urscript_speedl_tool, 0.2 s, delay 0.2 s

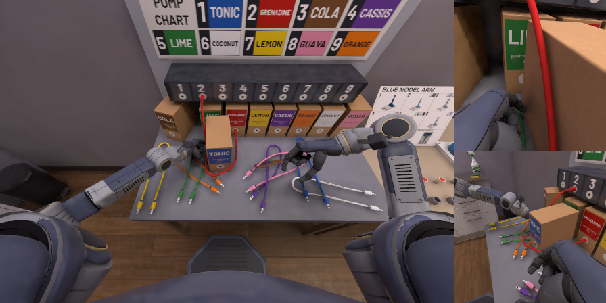R 202 419 215, -40 79 -47, -76 0 65, 26, tips 15 18 125, 15 75 126, 7 44 74, -10 40 66, -22 39 60. L -89 598 406, 66 75 4, 6 0 -100, 56, tips 9 0 124, 11 -99 124, 6 -43 74, -10 -40 66, -21 -40 59. Base. Head 0 55. Camera 1442, 0 82 57, 100 0 0

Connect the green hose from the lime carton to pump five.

speedl(in_tool([-0.002, -0.002, -0.001, 0.00, 0.00, 0.00]), a=5) # right
rq_move(186) # right
set_thumb([0.000, 0.000, 0.000]) # right
set_index([0.000, 0.000, 0.000]) # right
set_middle([0.000, 0.000, 0.000]) # right
set_ring([0.000, 0.000, 0.000]) # right
set_little([0.000, 0.000, 0.000]) # right
speedl(in_tool([0.032, 0.011, 0.034, -0.01, 0.00, 0.01]), a=5) # left
rq_move(162) # left
set_thumb([-0.002, 0.030, 0.003]) # left
set_index([-0.005, -0.019, 0.000]) # left
set_middle([0.000, 0.000, -0.012]) # left
set_ring([0.000, 0.000, -0.012]) # left
set_little([0.004, 0.000, -0.006]) # left
set_base([0.000, 0.000, 0.00])
set_head([0.00, 0.00])
